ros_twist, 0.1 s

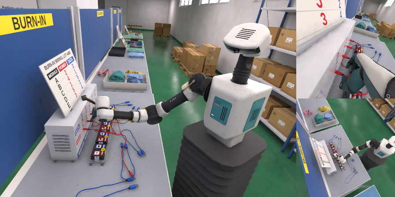R 469 -588 978, 34 -21 -92, -52 -85 0, 13, tips 18 27 106, 17 67 108, 7 43 73, -10 41 64, -22 40 56. Base. Camera 734 375 1619, -52 -73 -44, -84 54 8

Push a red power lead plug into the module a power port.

twist: {linear: {x: -0.075, y: 0.077, z: 0.147}, angular: {x: -0.01, y: -0.01, z: 0.13}}
gripper: {position: 0.013}
thumb: {thumb_x: 0.000, thumb_y: 0.000, thumb_z: 0.000}
index: {index_x: 0.000, index_y: 0.000, index_z: 0.000}
middle: {middle_x: 0.000, middle_y: -0.002, middle_z: 0.011}
ring: {ring_x: 0.000, ring_y: 0.000, ring_z: 0.000}
little: {little_x: 0.000, little_y: 0.000, little_z: 0.000}
cmd_vel: {linear: {x: 0.000, y: 0.000}, angular: {z: 0.00}}
